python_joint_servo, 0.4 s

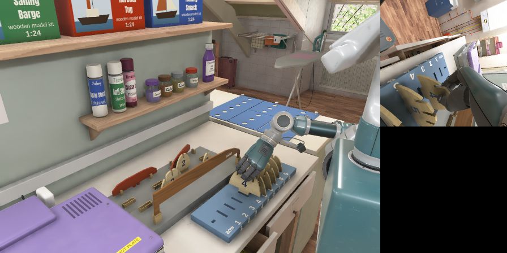R joints 124 118 -126 127 108 -65 -96, 339 -322 108, 48 0 -87, -4 100 -3, 1, tips 15 39 124, 20 56 126, 4 54 125, -12 49 122, -28 59 110. Torso joints 739. Base. Camera 146 503 686, 41 -81 -42, -89 -45 0
arm.servo_j([2.161, 2.057, -2.199, 2.208, 1.890, -1.131, -1.677])
arm.gripper.move(0.001)
arm.move_thumb(0.015, 0.039, 0.124)
arm.move_index(0.020, 0.056, 0.126)
arm.move_middle(0.004, 0.054, 0.125)
arm.move_ring(-0.012, 0.049, 0.122)
arm.move_little(-0.028, 0.059, 0.110)
torso.move(0.739)
base.move(0.000, 0.000, 0.000)

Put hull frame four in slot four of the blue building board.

arm.servo_j([2.139, 2.046, -2.208, 2.235, 1.819, -1.086, -1.608])
arm.gripper.move(0.000)
arm.move_thumb(0.017, 0.056, 0.117)
arm.move_index(0.020, 0.046, 0.122)
arm.move_middle(0.004, 0.051, 0.123)
arm.move_ring(-0.012, 0.047, 0.121)
